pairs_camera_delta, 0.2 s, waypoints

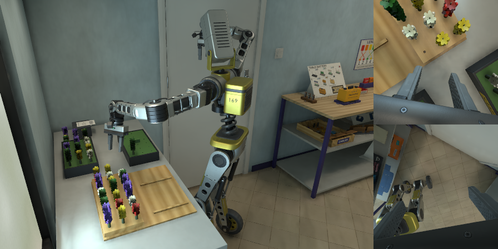R 115 -462 1902, 0 91 41, 45 -37 81, 110. L -352 118 1383, -9 98 18, -93 -15 33, 48. Base. Camera 839, 0 -91 -41

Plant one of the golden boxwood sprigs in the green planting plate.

R: position x=+0 y=+0 z=+0 | L: position x=-16 y=+18 z=-35 rotation rx=-0.1 ry=-0.5 rz=-0.1 | base forward=+0 left=+0 turn_left=+0.0
